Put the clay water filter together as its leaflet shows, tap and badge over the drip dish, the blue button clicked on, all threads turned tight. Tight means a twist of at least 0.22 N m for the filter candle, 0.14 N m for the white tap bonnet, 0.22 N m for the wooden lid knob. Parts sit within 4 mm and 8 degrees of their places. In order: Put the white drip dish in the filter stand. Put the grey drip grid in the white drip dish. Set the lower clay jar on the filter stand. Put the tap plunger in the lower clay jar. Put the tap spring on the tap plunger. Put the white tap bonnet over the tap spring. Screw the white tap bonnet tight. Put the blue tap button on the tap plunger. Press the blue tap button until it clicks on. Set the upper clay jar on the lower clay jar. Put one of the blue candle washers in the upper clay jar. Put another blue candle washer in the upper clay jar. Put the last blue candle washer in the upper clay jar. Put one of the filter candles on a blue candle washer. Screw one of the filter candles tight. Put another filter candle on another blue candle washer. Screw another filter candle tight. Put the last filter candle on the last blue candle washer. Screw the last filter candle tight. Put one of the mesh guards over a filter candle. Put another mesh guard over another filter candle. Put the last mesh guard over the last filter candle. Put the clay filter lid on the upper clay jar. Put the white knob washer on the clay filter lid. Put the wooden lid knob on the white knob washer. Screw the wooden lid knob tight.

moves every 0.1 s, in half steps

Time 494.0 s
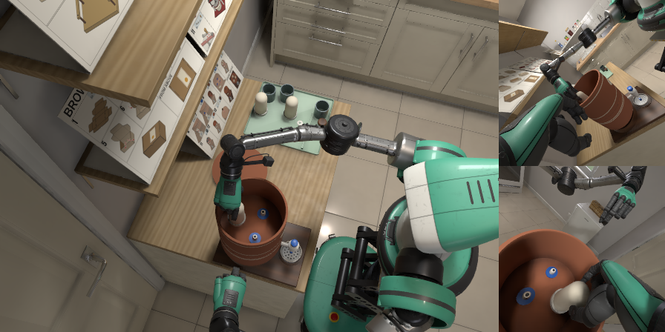C564 R487804367500600500487500401028t516516624i515575625m507545563r490543556l478541551e564775413 L487788306489595529475525407024t515473624i523433625m506434625r490460566l478460559e544798247

hold
hold
hold
hold
R500498500501534501500t501522496i502478495
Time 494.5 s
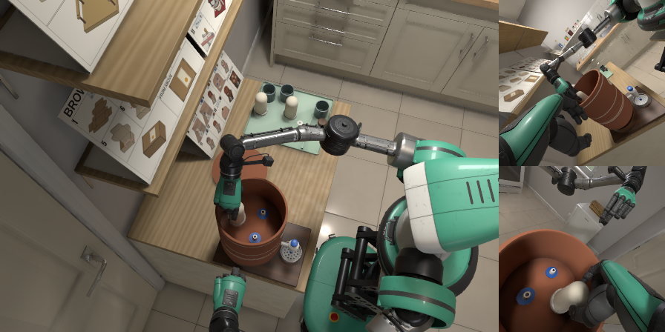C564 R487804367500600500487500401028t517516624i515574625m507545563r490543556l478541551e564775413 L487788306489595529475525407024t515473624i523433625m506434625r490460566l478460559e544798247

R500500503501568501500t501520496i502481496
R501500504500594503500t500520497i501482497
R501500504499604501500t500519497i501483497e541466575
R501500504499608501500t500518497
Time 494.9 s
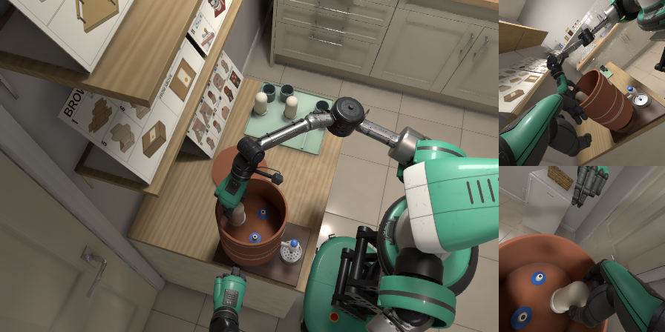C564 R487804367500600501435500424029t517516624i515575626m507545563r490543556l478541551e571773430 L487788306489595529475525407024t515473624i523433625m506434625r490460566l478460559e544798247

R500500503499608501500t500516497
R500500503500610500500i502483496e514436486
R500500503500612500500
R501498501500612500500
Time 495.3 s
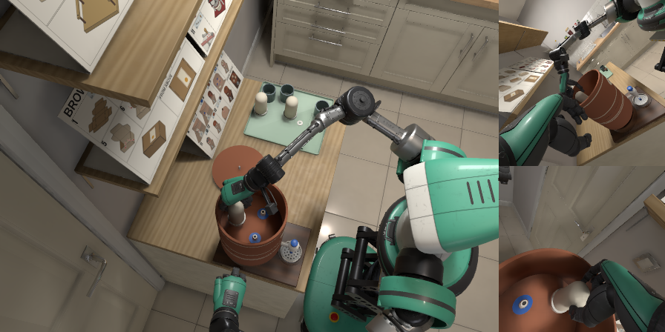C564 R487804367500600500402500480029t516516624i514575625m507545563r490543556l478541551e574761429 L487788305489595529475525407024t515473624i523433625m506434625r490460566l478460559e544798247

R501498501500612503500i502483497
R503498503500614503500e476472405
R503496503501612501500
R503496500501606501500e467522397
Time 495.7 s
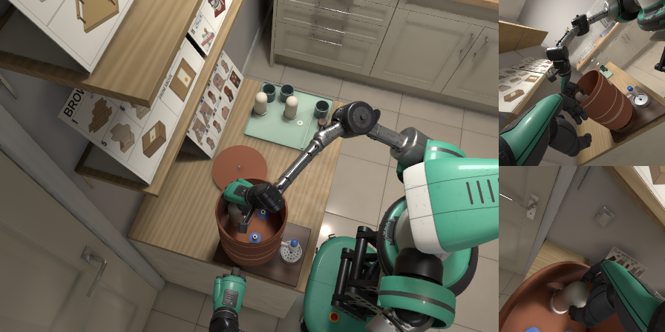C564 R488804368500600500423500564029t517516624i515574625m507545563r490543556l478541551e570756411 L487788305489595529475525407024t515473624i523433625m506434625r490460566l478460559e544798247

R501496499501594501500t499514498i502486497e466554407
R503498500500564500500t500506499i501494499
R504498501500528500500t502500500i500501500
R503498500500480500500t502499500
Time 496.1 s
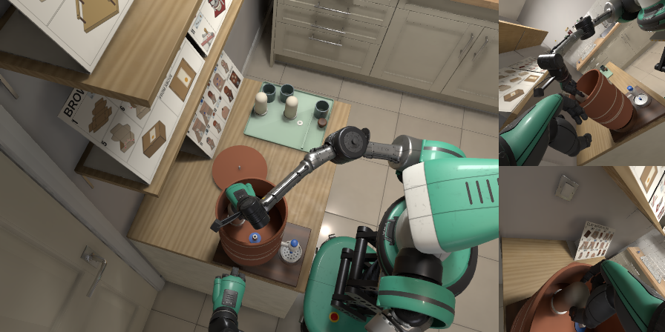C564 R488805368500600500460500592031t515514624i515575625m507545563r490543556l478541551e565763398 L487788306489595529475525407024t515473624i523433625m506434625r490460566l478460559e543798247

R499498499500438500500t502499500i500502500
R499500499499410499500t500498500i500502500
R500502500499394499500t500495500i500504500m500500501
R500502500499388499500t499497500i500504500m500499505r500500503l501498503e527512606
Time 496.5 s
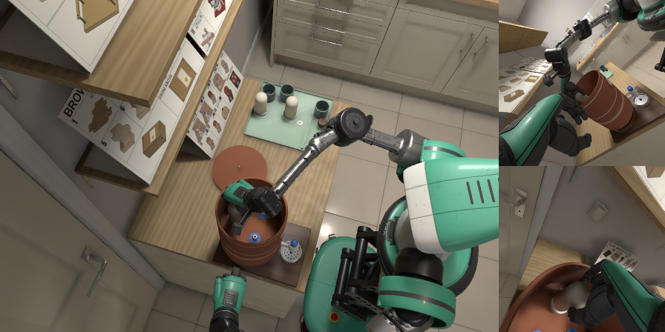C564 R487804367500600500418500557035t517512624i515579626m507545563r490543556l478541551e568762415 L487788306489595529475525407024t515473624i523433625m506434625r490460566l478460559e544798247

R500502500500386500500t499499500m500500506r500497506l500498505
R501500499500388500500m500500506r500499504l500499504
R501502499499388499500t499501500m500500506r500498506l500499505e518544561
R500500500499386499500m500499505r500499505
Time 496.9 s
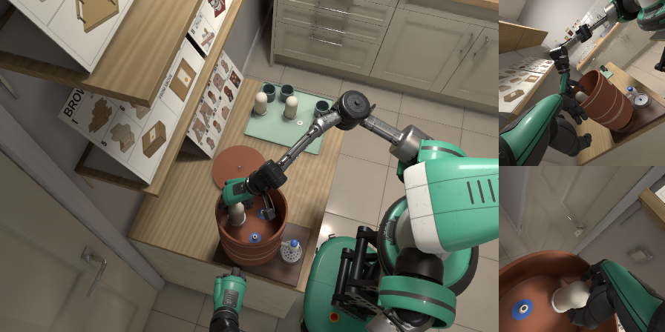C564 R488804367500600501402500482037t516511624i515582626m507544571r490541562l478539556e572768430 L487788306489595529475525407024t515473624i523433625m506434625r490460566l478460559e544798247

R500500500499386499500r500498503l501500504
R499500499497386497500r500500502
R500500497497388497500t499502500i500498500
R500500497497396500500t499505500i500495500
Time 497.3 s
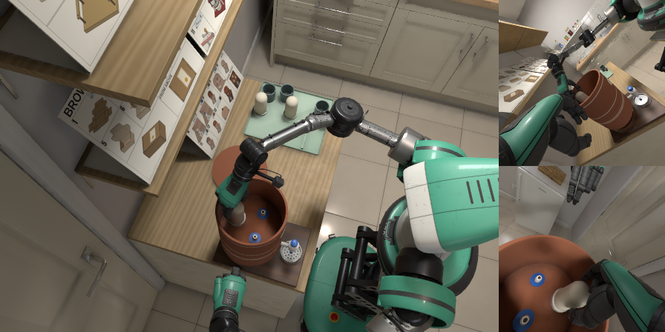C564 R487804367501600501444501417036t515512624i515581626m507543574r490540566l479539560e569778428 L487788306489595529475525407024t515473624i523433625m506434625r490460566l478460559e544798247

R501500499499406501500t500505500
R501500499500436500500t500505500i500495500
R501500499500474500500t500499500i500499500
R500498503501520501500t500505500i501495500r500500499l500500499e509496528
